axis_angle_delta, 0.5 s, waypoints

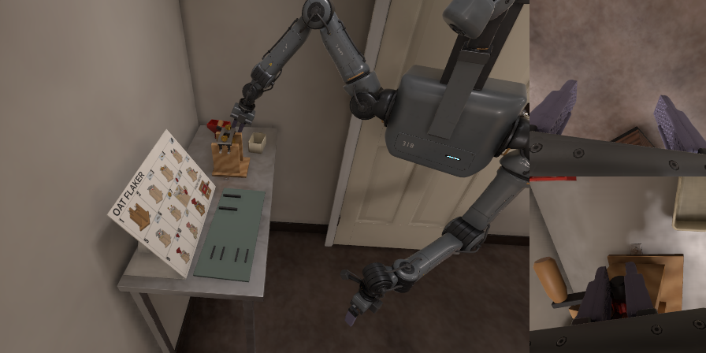R 182 -749 980, 19 -35 -92, -46 79 -40, 21. L 459 -10 655, 2 -4 -100, -95 30 -3, 94. Base. Camera 1033 -8 1623, -64 -44 -63, -57 82 0

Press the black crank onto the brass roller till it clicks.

right position: 2.2 1.2 0.0; rotation: 0.43 -0.66 0.62 0.7; gripper: 0.9
left position: 0.1 0.1 0.0; rotation: 0.40 -0.92 -0.04 0.1
base: 0.0 0.0 -0.1
